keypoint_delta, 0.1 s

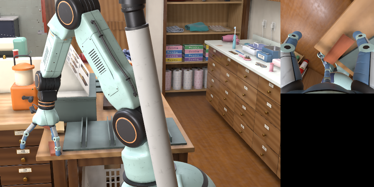R -359 608 1288, -10 99 -3, 94 11 32, 142, tips 0 -79 146, 69 40 147, -69 40 147. Base. Camera 633, 0 30 95, 100 0 0

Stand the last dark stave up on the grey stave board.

R500503500t500500500i500500500m501499500 B500500500
